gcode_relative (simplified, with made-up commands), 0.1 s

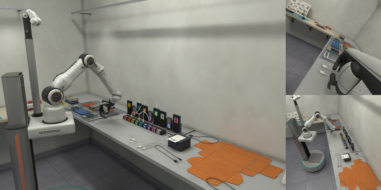R 455 359 838, -21 10 -97, -24 96 15, 4, tips 25 48 154, 26 85 156, 9 62 105, -14 57 94, -30 56 84. Base. Camera 106 -1652 1538, 34 91 -24, 94 -35 -1

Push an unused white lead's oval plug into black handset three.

G91 G1 X-5.4 Y3.1 Z-10.0 A-1.2 B0.9 C0.6 S4.2
